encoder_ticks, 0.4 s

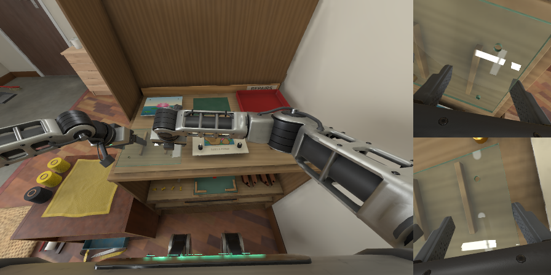R joints 66 -2 -88 83 44 -77 87, 445 130 838, 38 17 -91, 3 -98 -17, 82. L joints 55 71 -76 116 -121 55 55, 439 280 838, 39 -15 -91, -4 98 -18, 82. Torso joints 405. Base. Camera 116 -1 1273, 63 -1 -78, -2 -100 0
2799,2024,1042,2990,2552,1167,3041,82,2675,2855,1181,3364,675,2679,2671,82,405,0,0,2048

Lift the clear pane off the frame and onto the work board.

2779,2020,1031,2975,2532,1193,3042,81,2653,2843,1173,3350,652,2653,2677,81,405,0,0,2048
